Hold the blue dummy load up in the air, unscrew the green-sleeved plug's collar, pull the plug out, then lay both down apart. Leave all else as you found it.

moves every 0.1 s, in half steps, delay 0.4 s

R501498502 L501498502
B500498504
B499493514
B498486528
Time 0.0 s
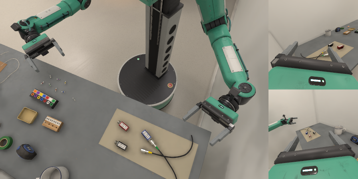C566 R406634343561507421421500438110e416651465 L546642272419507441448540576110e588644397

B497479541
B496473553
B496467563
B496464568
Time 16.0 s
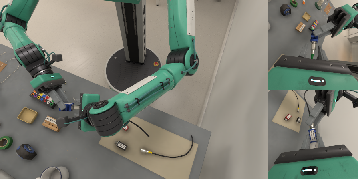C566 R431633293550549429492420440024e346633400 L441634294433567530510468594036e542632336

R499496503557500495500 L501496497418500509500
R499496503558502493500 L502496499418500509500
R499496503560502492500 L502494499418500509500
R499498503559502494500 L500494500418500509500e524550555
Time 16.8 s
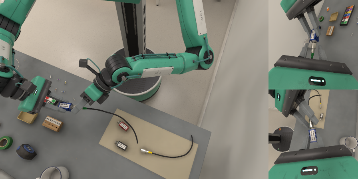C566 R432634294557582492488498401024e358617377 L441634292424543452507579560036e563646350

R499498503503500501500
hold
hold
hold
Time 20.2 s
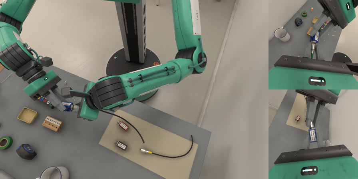C566 R432633293551563441491436424024e347627394 L441634293429570509510498599017e548634338

R507498501452498504500 L496496509570500495500
R507498501463498503500 L496496509554500497500
R507500501476498502500e521534518 L496498509534500499519
R509500500488498500500 L497498506516500500500
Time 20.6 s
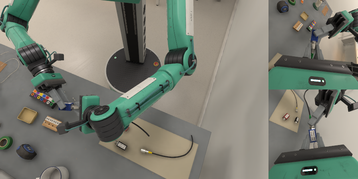C566 R431633293549538421494411454024e347637405 L441633294433559545509446584017e538631335

hold
hold
R501498502502500499500 L501500502498500501500
R501498502509500500500 L501500502489500501500
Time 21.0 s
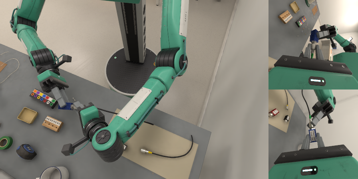C566 R431632293548516414498402480024e350646413 L441633295435540565506418557018e530629335

R499498503518500499500 L501500502474500503500
R499498503535500497500 L503500501450498505500e538502499
R501500502552502494500 L503500501430498507500
R501500502559502494500 L503500498418498509500
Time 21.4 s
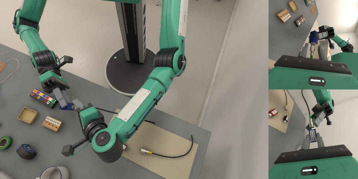C566 R432633293549515414497402481024e351647413 L441633295435538566507417555036e529629335

R502500503559500494500 L503500496417500508500
R499498503559500494500 L503500496419500507500
R499498503559500494500 L501498497418498509500
R499498503559500494500 L501498497419498511500
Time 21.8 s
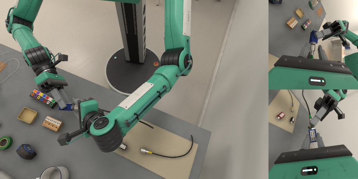C566 R432633293549534420494410458024e348640406 L441633295433556549508440580036e537630335

R500496504559502494500 L501496497418500509500
R499496503559502494500 L501496497420500508500
R499498503559500494500 L502496499420498508500e543532536
R501498502559500494500 L502496499418498509500
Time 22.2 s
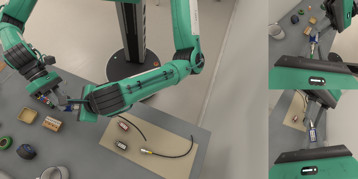C566 R432633293552563442491437423024e348629394 L441634294429570508510499600036e549634338

R501496502557502495500 L502496499417498508500
R501496502556502494500 L500496500417498508500
R499496503556502494500 L500496500422500507500
R499496503542500497500 L500498500439500507500e506542547
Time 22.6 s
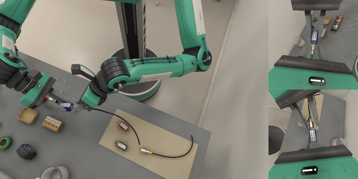C566 R432633294555579475489477403024e354620382 L441633293425557467508557582036e559641345

R499496503526500497500 L500498500462498505500
R499498503511500499500 L501498502483498503500
hold
L501498502498500501500
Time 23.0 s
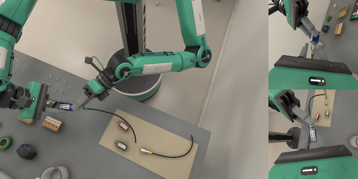C566 R432633294559580509488520403024e364614372 L441632292423525442503593536036e564652357

hold
hold
hold
L499498503
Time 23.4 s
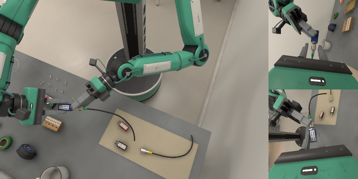C566 R432633294560578519489532406024e368612369 L441632292423512438501598519036e564656362

L499498503500500500464
hold
hold
L501496502500500500500
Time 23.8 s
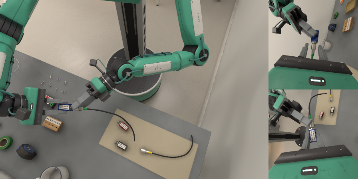C566 R432633294559578519489532406024e368612369 L441632292423512438500598518036e564656362

R502498503497500499500 L499498503506500499500
R502498503489500501500 L498498501514500497500
R502500503477500504500 L498500501532500496500
R502500503462500505500 L498502501554500495500e496454447
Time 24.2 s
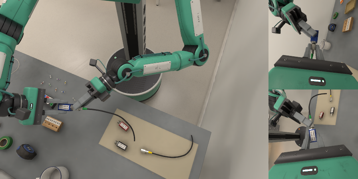C566 R432633294560578519489532406024e367612369 L441633292423512438501598518017e564656362

R502500503452498504500e465528536 L497502504568500494500
R502498503447498504500 L497500504574500493500
R502498503448498506500 L497500504574498493500
R504496503448496506500 L497500504572498494500
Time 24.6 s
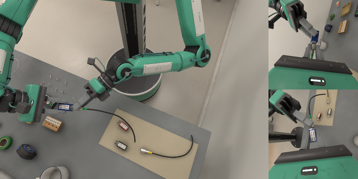C566 R432633294559581509488520403024e365613371 L441633292423525442503593536017e564653358

R504498503447496504500 L498500505572498494500e461464463
R504498503447496504500 L498500508574498493500
R504496503449498503500 L498498508575498495500
R504496503449498503500 L496498509573498496500
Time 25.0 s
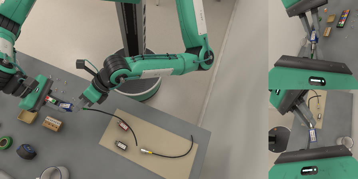C566 R432633293554581477488480403024e356619380 L441633293425556464508562578017e561642347

R504496500447498504500 L496498509572498494500
R505496502447498504500 L497498511572500494500
R505496502449498503500 L497498511573500496500
R506496499447498504500 L495496512575500495500
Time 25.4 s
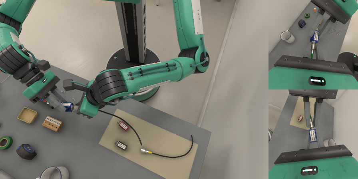C566 R432633293551568448490444417024e349625390 L441634293429570499510511599017e553635340

R506494499447498504500 L495496512574500493500
R506494499446498503500 L495496512574500493500
R507496501454498503500e526554538 L495496512563500494500
R507496501467498502500e528546526 L495498512545500498500
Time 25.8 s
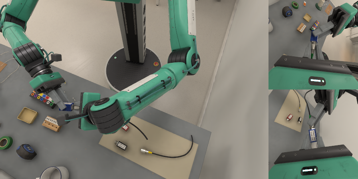C566 R431633293549546426493417445024e346633401 L441634294433564537509458590017e542631336

R509496500482498501500 L494498510523500501519
L496498509510500501500
hold
hold
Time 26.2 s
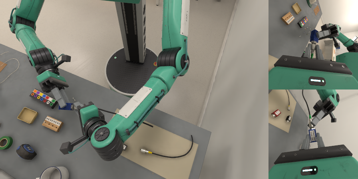C566 R431633293548519415497403477024e349644411 L441633294435543563506421560017e531628334

hold
L499500503500500500500
R501498502504500500500 L501498502494500501500
R499498503511500499500 L501498502483500503500
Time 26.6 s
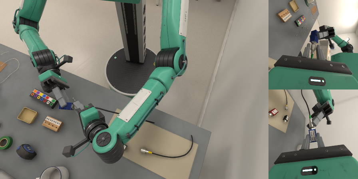C566 R432633293549515414497402481024e351647413 L441633295435539566506416555034e530628334

R499498503526500497500 L503500501463500503500
R499500503544502496500 L503502501438500505500e545500498
R501498502557502495500 L503500498423500509500
R501500502562500495500 L503500498418500509500
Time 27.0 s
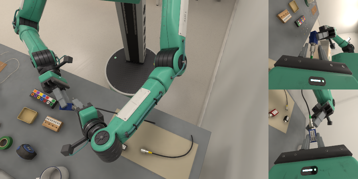C566 R432633293549517414497402479024e351647412 L440633295435540564506418558036e529629334

R499500503559500494500 L503500496418498509500
R499498503559500494500 L503498496418498509500
R500496504559502494500 L501498497417500508500
R502496503559502494500 L501496497417500508500
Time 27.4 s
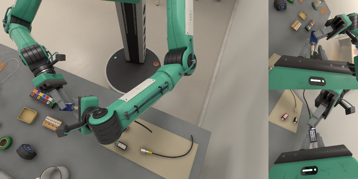C566 R432633293550542424493415448024e348639405 L440634294433562540509454588036e538630335

R499500503559500494500 L501496497418500509500
R499498503561500493500 L502498499418500509500
R501496502558502493500 L501496497418500509500
R501496502559502494500 L501496497417500508500e536540544
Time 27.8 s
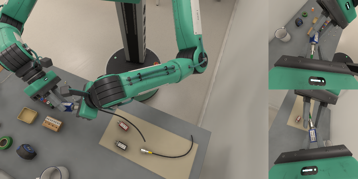C566 R432633293552568449490445417024e349628392 L440634293429570498510514599036e551634338

R499498503557500495500e552472446 L500496500418500509500
R499496503557502495500 L500494500418500509500
R499496503550502495500 L501496502429498508500
R499496503534500495500 L501496502450498505500
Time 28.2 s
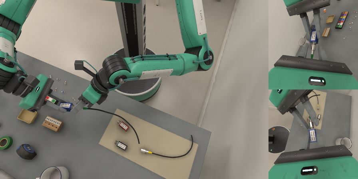C566 R432633293556581483488488401024e356620381 L440633292424551459507569572036e560641346

R499498503517500497500 L501498502474500503500e500518521
L500498500489500501500
hold
R501498502500500500500
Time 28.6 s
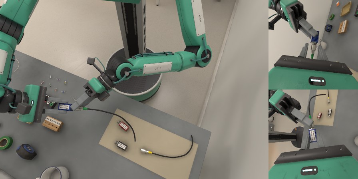C566 R432633294559579515489527404024e366614370 L440633292423518439502596526036e564652358

hold
hold
L501498502500500500464
hold
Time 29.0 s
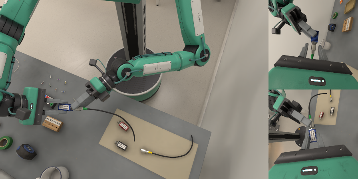C566 R432633294560578519489531406024e368613369 L440632292422513438502598518036e564655361

hold
L499498503
R500498504496500500500 L499498503504500500500
R500498504489500501500 L501498502515500498500
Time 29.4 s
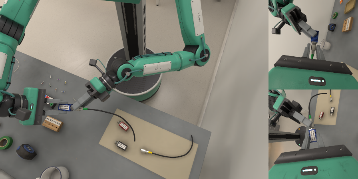C566 R432633294560578519489532406024e368613368 L441633292422513438502598519018e564655361

R500498504476500502500 L501498502533500498500
R501500502461500504500 L501500502553498496500e495454450
R499498503453498506500 L499500503568498494500
R499498503448498506500 L499500503574498493500
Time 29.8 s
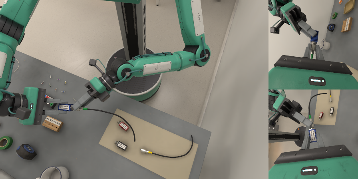C566 R432633294559579517489529405024e368613369 L440633292422515439502598522017e564655361

R501500502448498506500 L500500504574498493500
R501498502450498505500 L498500505572498494500e468460459
R501498502450498505500e475534541 L498500505572498494500
R501498502447498504500 L499498507573498496500
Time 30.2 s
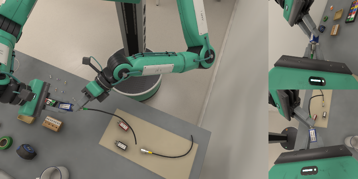C566 R432633293557582493488500401024e361616375 L441633292424542451506581559017e564646351

R502498503449498503500 L499498510573498496500
R503496501449498503500 L499496510572498494500
R503496501449498503500 L499498510572500494500
R503496501447500504500 L499498510572500494500
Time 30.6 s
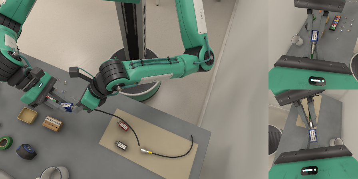C566 R432634293553576461489461409024e353622385 L441634293427566481510538592017e558637342

R504496500447500504500 L499498510572500494500
R504496500447498504500 L499498510572500494500
R504498500450498505500 L497498511572500494500
R504496500449498503500 L497498511572500494500
